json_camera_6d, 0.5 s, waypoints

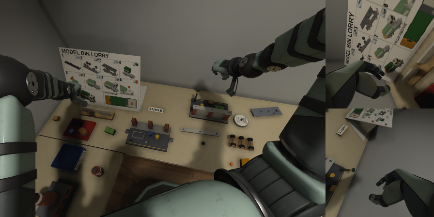R 246 -141 626, 33 19 92, -69 -62 38, 15, tips 13 20 105, 13 59 105, 5 36 63, -9 34 55. L -415 -53 689, -41 49 77, -3 83 -55, 26, tips 12 -20 104, 20 -59 105, 5 -58 105, -8 -34 55. Base. Head -18 57. Camera 1564, 0 -54 -84
{"right": {"position": [0.246, -0.141, 0.626], "rotation": [-0.644, 0.761, 0.076, -0.688, -0.620, 0.378], "gripper": 0.015, "thumb": [0.013, 0.020, 0.105], "index": [0.013, 0.059, 0.105], "middle": [0.005, 0.036, 0.063], "ring": [-0.009, 0.034, 0.055]}, "left": {"position": [-0.415, -0.053, 0.689], "rotation": [0.912, 0.245, 0.328, -0.026, 0.835, -0.550], "gripper": 0.026, "thumb": [0.012, -0.020, 0.104], "index": [0.020, -0.059, 0.105], "middle": [0.005, -0.058, 0.105], "ring": [-0.008, -0.034, 0.055]}, "base": [0.000, 0.000, 0.000], "head": [-0.319, 1.003]}

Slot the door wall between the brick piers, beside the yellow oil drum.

{"right": {"position": [0.246, -0.141, 0.626], "rotation": [-0.644, 0.761, 0.076, -0.688, -0.620, 0.378], "gripper": 0.014, "thumb": [0.013, 0.020, 0.105], "index": [0.013, 0.058, 0.105], "middle": [0.005, 0.036, 0.063], "ring": [-0.009, 0.034, 0.055]}, "left": {"position": [-0.411, -0.022, 0.757], "rotation": [0.862, 0.396, 0.318, -0.187, 0.830, -0.525], "gripper": 0.026, "thumb": [0.012, -0.020, 0.105], "index": [0.020, -0.059, 0.105], "middle": [0.005, -0.059, 0.105], "ring": [-0.008, -0.033, 0.056]}, "base": [0.000, 0.000, 0.000], "head": [-0.318, 1.003]}
